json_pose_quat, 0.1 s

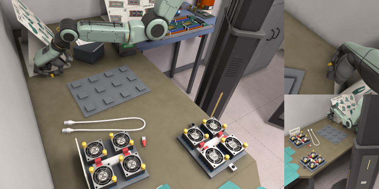R 678 220 12, 9 -24 -97, 92 39 -1, 8, tips 22 37 129, 23 76 131, 8 52 89, -13 48 79. Base. Camera 166 867 594, 9 -72 -69, -98 -18 5
{"arm": {"position": [0.678, 0.220, 0.012], "rotation": [0.105, 0.548, 0.826, -0.075], "gripper": 0.008, "thumb": [0.022, 0.037, 0.129], "index": [0.023, 0.076, 0.131], "middle": [0.008, 0.052, 0.089], "ring": [-0.013, 0.048, 0.079]}, "base": [0.000, 0.000, 0.000]}

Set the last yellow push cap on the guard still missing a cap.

{"arm": {"position": [0.680, 0.217, 0.002], "rotation": [0.106, 0.549, 0.826, -0.073], "ring": [-0.013, 0.049, 0.079]}}
